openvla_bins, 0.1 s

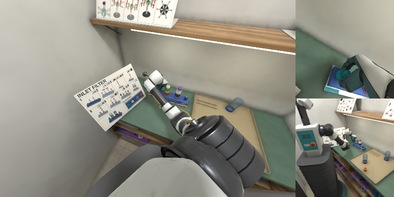R 96 -83 831, -1 63 77, 53 -65 54, 27, tips 14 25 124, 24 68 125, 6 67 125, -10 43 56, -22 42 51. Base. Head -38 50. Camera 669, 1 -63 -77

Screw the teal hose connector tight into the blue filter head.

129 128 129 128 124 123 76 127 125 128 128 130 128 128 130 128 128 128 128 128 128 128 128 128 128 128 128
